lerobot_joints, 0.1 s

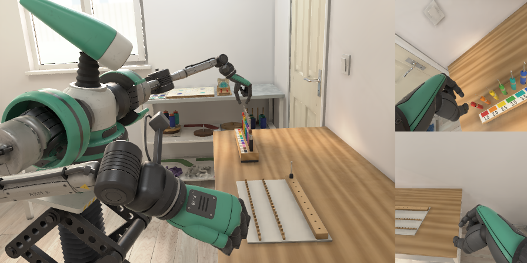R joints -32 87 51 98 118 -57 14, 512 -388 211, 1 60 -80, 100 -3 -1, 13, tips 15 27 124, 15 67 126, 6 44 74, -10 41 66, -21 39 60. L joints 101 89 -76 46 98 -70 -33, 411 767 184, -1 0 -100, -98 -22 1, 8, tips 15 -30 124, 15 -62 125, 6 -43 74, -10 -40 66, -21 -39 59. Torso joints 201. Base. Camera 603 -880 522, -24 93 -28, 97 24 -5
{"right_j1.pos": -32.4, "right_j2.pos": 86.8, "right_j3.pos": 51.4, "right_j4.pos": 97.8, "right_j5.pos": 117.5, "right_j6.pos": -56.9, "right_j7.pos": 13.5, "right_grip.pos": 14, "right_thumb_x.pos": 15.3, "right_thumb_y.pos": 26.9, "right_thumb_z.pos": 124.3, "right_index_x.pos": 15.4, "right_index_y.pos": 66.7, "right_index_z.pos": 125.6, "right_middle_x.pos": 6.5, "right_middle_y.pos": 43.8, "right_middle_z.pos": 74.0, "right_ring_x.pos": -9.7, "right_ring_y.pos": 40.5, "right_ring_z.pos": 65.7, "right_little_x.pos": -21.3, "right_little_y.pos": 39.1, "right_little_z.pos": 59.5, "left_j1.pos": 101.3, "left_j2.pos": 88.8, "left_j3.pos": -75.8, "left_j4.pos": 45.8, "left_j5.pos": 98.4, "left_j6.pos": -69.5, "left_j7.pos": -33.3, "left_grip.pos": 8, "left_thumb_x.pos": 15.3, "left_thumb_y.pos": -30.1, "left_thumb_z.pos": 124.1, "left_index_x.pos": 15.5, "left_index_y.pos": -62.4, "left_index_z.pos": 125.5, "left_middle_x.pos": 6.1, "left_middle_y.pos": -43.5, "left_middle_z.pos": 74.4, "left_ring_x.pos": -10.1, "left_ring_y.pos": -40.2, "left_ring_z.pos": 66.0, "left_little_x.pos": -21.5, "left_little_y.pos": -38.6, "left_little_z.pos": 59.3, "t1.pos": 200.8, "forward.pos": 0.0, "left.pos": 0.0, "turn_left.pos": 0.0}

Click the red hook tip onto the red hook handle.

{"right_j1.pos": -32.4, "right_j2.pos": 86.8, "right_j3.pos": 51.4, "right_j4.pos": 97.8, "right_j5.pos": 117.5, "right_j6.pos": -56.9, "right_j7.pos": 13.5, "right_grip.pos": 14, "right_thumb_x.pos": 15.2, "right_thumb_y.pos": 27.0, "right_thumb_z.pos": 124.3, "right_index_x.pos": 14.8, "right_index_y.pos": 66.2, "right_index_z.pos": 125.3, "right_middle_x.pos": 6.4, "right_middle_y.pos": 43.7, "right_middle_z.pos": 74.0, "right_ring_x.pos": -9.8, "right_ring_y.pos": 40.6, "right_ring_z.pos": 65.6, "right_little_x.pos": -21.1, "right_little_y.pos": 39.1, "right_little_z.pos": 59.6, "left_j1.pos": 100.3, "left_j2.pos": 89.3, "left_j3.pos": -76.4, "left_j4.pos": 46.3, "left_j5.pos": 99.6, "left_j6.pos": -68.5, "left_j7.pos": -33.4, "left_grip.pos": 9, "left_thumb_x.pos": 15.3, "left_thumb_y.pos": -29.2, "left_thumb_z.pos": 124.4, "left_index_x.pos": 15.3, "left_index_y.pos": -62.9, "left_index_z.pos": 125.6, "left_middle_x.pos": 6.0, "left_middle_y.pos": -43.3, "left_middle_z.pos": 73.6, "left_ring_x.pos": -10.1, "left_ring_y.pos": -40.3, "left_ring_z.pos": 66.2, "left_little_x.pos": -21.2, "left_little_y.pos": -38.6, "left_little_z.pos": 59.3, "t1.pos": 200.7, "forward.pos": -0.1, "left.pos": 0.0, "turn_left.pos": 0.0}
